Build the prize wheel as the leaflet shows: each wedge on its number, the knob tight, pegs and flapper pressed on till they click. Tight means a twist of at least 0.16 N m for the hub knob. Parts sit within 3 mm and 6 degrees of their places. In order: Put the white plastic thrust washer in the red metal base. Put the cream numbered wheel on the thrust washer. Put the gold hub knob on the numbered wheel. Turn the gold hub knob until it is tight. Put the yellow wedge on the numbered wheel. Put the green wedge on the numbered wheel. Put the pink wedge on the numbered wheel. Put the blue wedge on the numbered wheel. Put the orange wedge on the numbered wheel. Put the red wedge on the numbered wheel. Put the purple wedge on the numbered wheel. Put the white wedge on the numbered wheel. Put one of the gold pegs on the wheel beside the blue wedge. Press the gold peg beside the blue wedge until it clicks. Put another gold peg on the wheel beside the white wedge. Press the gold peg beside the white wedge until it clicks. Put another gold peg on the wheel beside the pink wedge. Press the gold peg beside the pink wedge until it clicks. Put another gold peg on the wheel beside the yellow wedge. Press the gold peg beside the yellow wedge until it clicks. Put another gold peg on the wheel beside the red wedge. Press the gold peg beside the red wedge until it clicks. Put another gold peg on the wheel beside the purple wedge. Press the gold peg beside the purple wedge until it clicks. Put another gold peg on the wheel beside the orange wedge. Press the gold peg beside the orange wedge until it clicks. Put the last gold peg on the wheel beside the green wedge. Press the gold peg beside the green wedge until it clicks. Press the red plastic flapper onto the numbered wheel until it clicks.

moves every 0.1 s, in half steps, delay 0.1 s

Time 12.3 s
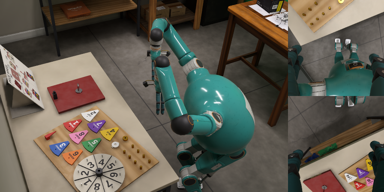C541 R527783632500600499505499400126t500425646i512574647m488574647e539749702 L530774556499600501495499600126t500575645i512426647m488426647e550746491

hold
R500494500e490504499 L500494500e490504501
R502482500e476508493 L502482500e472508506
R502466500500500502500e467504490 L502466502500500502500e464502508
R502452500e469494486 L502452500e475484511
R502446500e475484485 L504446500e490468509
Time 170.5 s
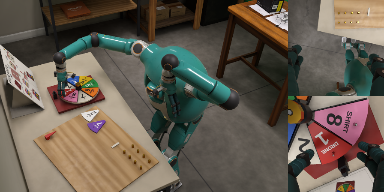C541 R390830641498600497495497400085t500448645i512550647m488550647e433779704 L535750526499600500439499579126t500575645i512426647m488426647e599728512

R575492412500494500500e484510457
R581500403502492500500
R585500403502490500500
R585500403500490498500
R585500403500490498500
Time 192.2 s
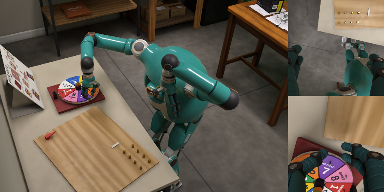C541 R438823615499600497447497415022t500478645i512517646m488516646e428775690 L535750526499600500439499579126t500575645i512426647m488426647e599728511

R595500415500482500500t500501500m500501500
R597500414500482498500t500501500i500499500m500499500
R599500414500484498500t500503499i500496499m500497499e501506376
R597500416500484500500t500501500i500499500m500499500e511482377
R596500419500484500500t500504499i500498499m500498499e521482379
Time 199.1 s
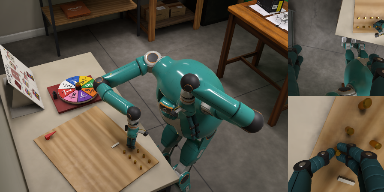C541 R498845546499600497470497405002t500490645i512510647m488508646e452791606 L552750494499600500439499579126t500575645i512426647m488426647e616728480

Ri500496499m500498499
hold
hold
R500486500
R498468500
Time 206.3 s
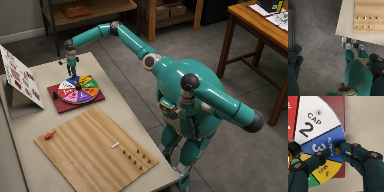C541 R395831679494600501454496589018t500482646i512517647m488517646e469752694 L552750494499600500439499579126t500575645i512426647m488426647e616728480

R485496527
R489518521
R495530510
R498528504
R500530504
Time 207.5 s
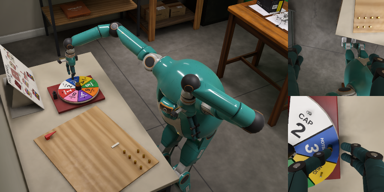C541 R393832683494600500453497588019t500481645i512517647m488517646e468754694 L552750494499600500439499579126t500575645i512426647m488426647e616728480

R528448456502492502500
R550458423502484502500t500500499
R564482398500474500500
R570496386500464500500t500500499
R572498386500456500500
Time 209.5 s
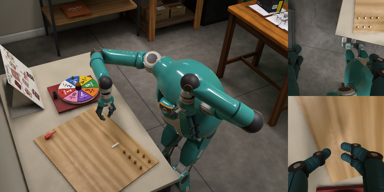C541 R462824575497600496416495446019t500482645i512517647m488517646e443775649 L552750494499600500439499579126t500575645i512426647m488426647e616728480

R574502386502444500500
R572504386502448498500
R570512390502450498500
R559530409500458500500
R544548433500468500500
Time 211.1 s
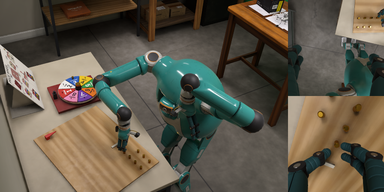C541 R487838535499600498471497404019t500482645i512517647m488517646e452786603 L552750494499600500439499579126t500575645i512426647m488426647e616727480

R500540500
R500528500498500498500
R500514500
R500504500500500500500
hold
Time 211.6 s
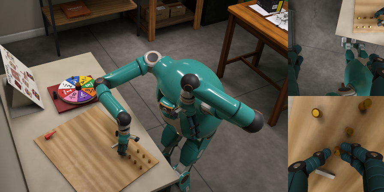C541 R487845536500600497471497404019t500482645i512517647m488517646e453790604 L552750494499600500439499579126t500575645i512426647m488426647e616727480

hold
Rt500504500i500496500m500497500
Rt500505500i500495500m500496500
Ri500495500m500496500
Rt500505500i500495500m500496500
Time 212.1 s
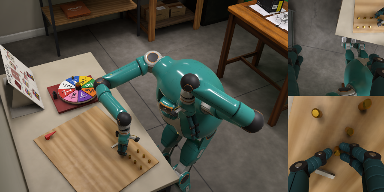C541 R487845535500600497471497404011t500486645i512513647m488514646e453790604 L552750494499600500439499579126t500575645i512426647m488426647e616727480

Rt500505500i500495500m500496500
Ri500495500m500496500
Ri500498500m500496500
Rt500499500i500500499m500496500
Rm500495500
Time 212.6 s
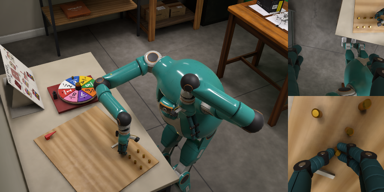C541 R487845535500600497471497404004t500489646i512510647m488510647e453790604 L552750494499600500439499579126t500575645i512426647m488426647e616727480

Rt500504498i500496498m500499499
Rt500506498
hold
Rt500504499i500497500
Rm500498499
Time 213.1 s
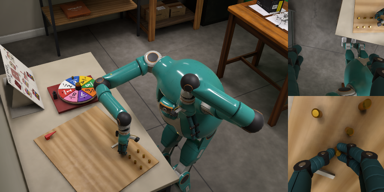C541 R487845535500600497471497404003t500490645i512510646m488510646e453790604 L552750494499600500439499579126t500575645i512426647m488426647e616727480

Ri500496499m500497499
R500498500
R500488500
R498472502
R493446510500504500500e488464507
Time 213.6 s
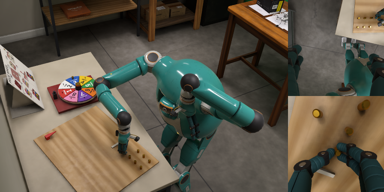C541 R487843535500600497471497404003t500490646i512509647m488509646e453789603 L552750494499600500439499579126t500575645i512426647m488426647e616727480

R481426523500508500500
R461426548500512500500
R440440573500518500500i500496498
R427464592500526500500t500504498i500495498
R421484599500532502500
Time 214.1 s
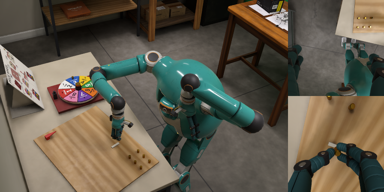C541 R477827548499600496460496409002t500490646i512509647m488509646e447780614 L552750494499600500439499579126t500575645i512426647m488426647e616728480

R421496601502534502500
R419498601502536500500
R419500601500536500500e503476620
R421500601500536502500e513470617
R421500601502538502500e520470611
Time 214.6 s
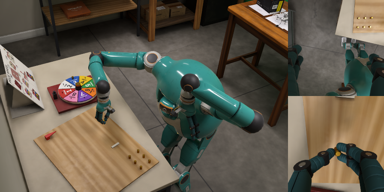C541 R453826578497600497430496429002t500490645i512509647m488509646e444774653 L552750494499600500439499579126t500575645i512426647m488426647e616728480

R421500599500538502500e528470603
R419502601500536502500e536464598
R419498601500536502500
R421498601500536502500
R421502601500536500500
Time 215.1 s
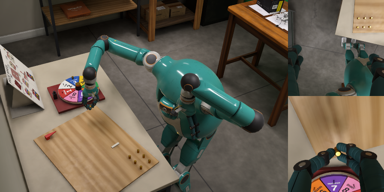C541 R434825602495600498411495454002t500490645i512509647m488509646e451766674 L552750494499600500439499579126t500575645i512426647m488426647e616727480

R421500601500536502500
R421500601500536502500
R421500601500536502500
R419500601500536502500
R421500601500538502500
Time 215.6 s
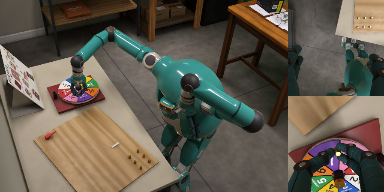C541 R412826629494600499401494486002t500490645i512509647m488509646e461758687 L552750494499600500439499579126t500575645i512426647m488426647e616727480

R421500599498536502500
R421500601498534502500
R423500598500532502500
R431502588500528502500
R442504573500522502500
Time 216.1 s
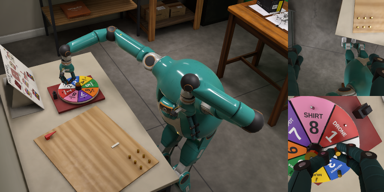C541 R389826658493600500402493521002t500490645i512509647m488509646e461760688 L552750494499600500439499579126t500575645i512426647m488426647e616727480

R461506548500514502500
R477508525502508502500
R491506511
hold
hold
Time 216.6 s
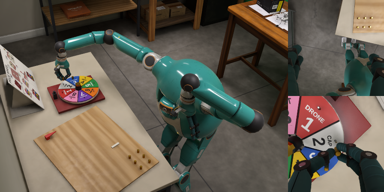C541 R383827665492600501404492528002t500490645i512509647m488509646e459763686 L552750494499600500439499579126t500575645i512426647m488426647e616727480

hold
R500506496498500500500
R497512490498500502500
R497518490498500502500
R498520494498500502500e500496500 Le500502500
R500524496498500502500
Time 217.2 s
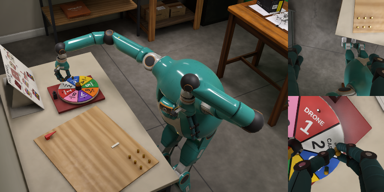C541 R383830664491600499404492528002t500490645i512509647m488509646e459763686 L552750494499600500439499579126t500575645i512426647m488426647e616728480

R500524498498500502500
R500522500
R500518500
R500514500
hold
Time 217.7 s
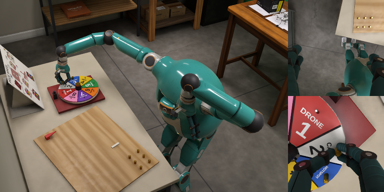C541 R383835663490599499404491528001t500491645i512509646m488509646e459764686 L553750494499600500439499579126t500575645i512426647m488426647e616728480

hold
hold
R500504502t500503499i500497499m500499499
R500502502t500498500i500502500m500502500
Rt500493500i500506500m500506500
R500500500t500492501i500508500m500507501
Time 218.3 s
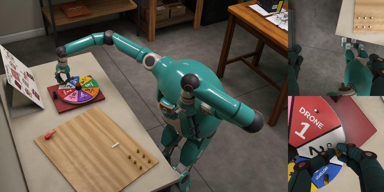C541 R383835663490599498404491528002t500490645i512509646m488510646e459764686 L552750494499600500439499579126t500575645i512426647m488426647e616728480

R500500500t500493501i500508500m500507501
Ri500504500
Rm500502500
hold
R500498500
R500492500
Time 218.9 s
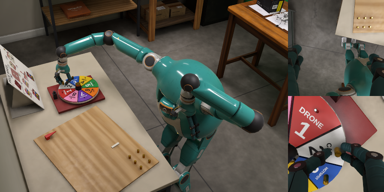C541 R383835663490599499404491528019t500482646i512517646m488517647e459764686 L552750494499600500439499579126t500575645i512426647m488426647e616728480

R500484500
R498472500
R494466502
R480476507
R470494510
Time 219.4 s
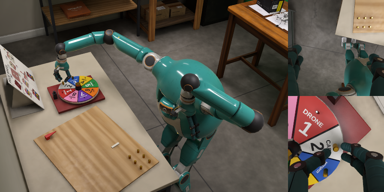C541 R381828664490599499404491528019t500482646i512517646m488517646e458763685 L552750494499600500439499579126t500575645i512426647m488426647e616728480

R476516505
R488528503
R496530502
R498532500
R498526500
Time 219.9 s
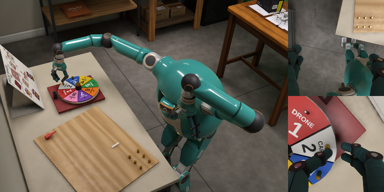C541 R378832665490599498404491528015t500485644i512517646m488517646e456767682 L553750494499600500439499579126t500575645i512426647m488426647e616728480

R498522502t500496502
Rt500495502
Rt500494503
R498518502t500493503
R498508502t500493504
R500496498t500492504
R517484477500498502500t500492504
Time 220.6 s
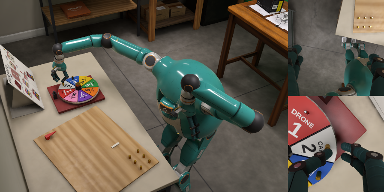C541 R378831665490600498404491528017t500483645i512517646m488517646e456767682 L552750494499600500439499579126t500575645i512426647m488426647e616728480

R539476452500496502500
R562480428502490500500t500499500
R575492412500486500500t500504498
R581500405500480500500
R581500403500474500500
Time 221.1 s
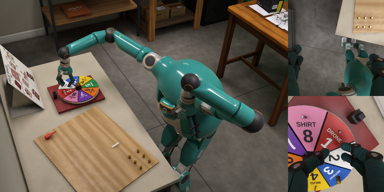C541 R394828645489599498402490518020t500480646i512517646m488517647e461759688 L552750494499600500439499579126t500575645i512426647m488426647e616728480

R581500403500468498500
R583500401502466498500
R581500401502466498500t500501500
R581502403500466498500e481512477
R581502403500466498500e474518467
